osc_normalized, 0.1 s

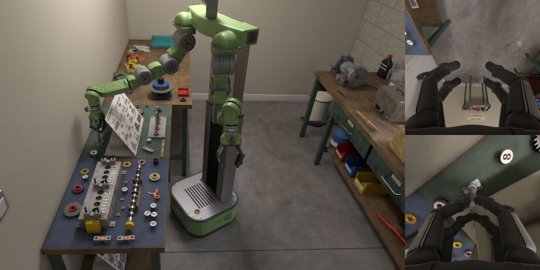R 640 -270 913, 0 0 -100, -86 -50 0, 5, tips 18 -10 146, 18 10 146, -18 5 145, -18 -5 145. L 281 569 1114, 17 33 -93, -88 47 1, 46, tips 19 31 146, 18 -31 146, -18 -31 146, -18 31 146. Base. Camera 991 1359 2023, -46 -67 -58, -84 54 5

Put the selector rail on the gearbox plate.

[-0.002, 0.004, 0.130, 0.000, 0.000, 0.000, 1.00, 0.000, 0.000, 0.000, 0.000, 0.000, 0.000, 0.000, 0.000, 0.000, 0.000, 0.000, 0.000, 0.000, 0.000, 0.000, 0.000, 0.000, 0.000, 0.27, 0.000, 0.000, 0.000, 0.000, 0.000, 0.000, 0.000, 0.000, 0.000, 0.000, 0.000, 0.000, 0.000, 0.000, 0.000]
